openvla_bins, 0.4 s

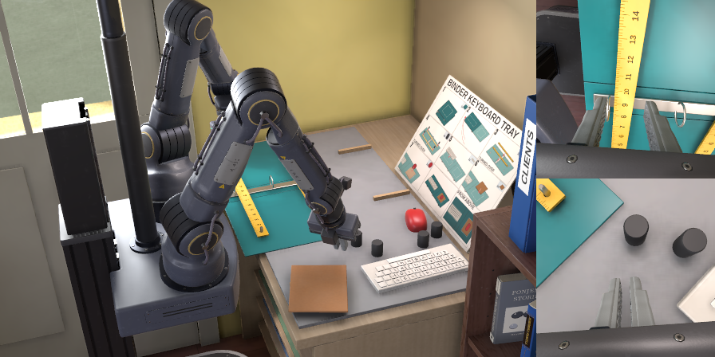R 174 158 1796, 24 56 80, 91 17 -39, 9. L -89 -48 2093, 12 95 30, 96 -18 21, 39. Base. Camera 1111, -6 -86 -51

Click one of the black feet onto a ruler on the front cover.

151 90 138 130 129 127 101 128 128 128 128 128 128 91 128 128 128
